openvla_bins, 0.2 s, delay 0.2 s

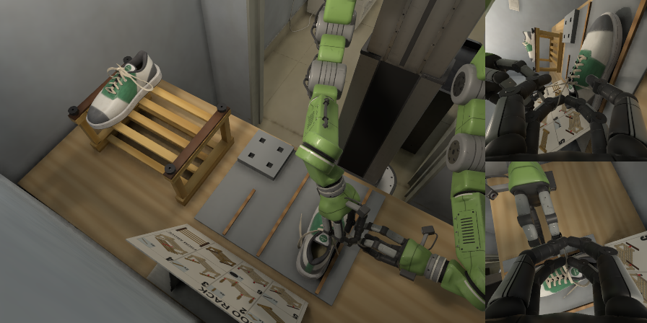R 259 175 833, 41 77 49, -76 59 -29, 0, tips 18 -3 143, 18 8 144, -18 8 143, -18 -8 143. L 309 194 876, -76 -28 58, 38 53 76, 52, tips 19 38 147, 18 -31 146, -18 -8 144, -18 4 142. Base. Camera 1024, -4 -49 -87

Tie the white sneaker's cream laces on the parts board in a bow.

129 128 128 128 128 128 0 128 128 128 128 128 128 128 128 128 128 128 128 128 128 128 128 127 128 107 128 128 128 128 128 128 128 128 128 128 128 128 128 128 128
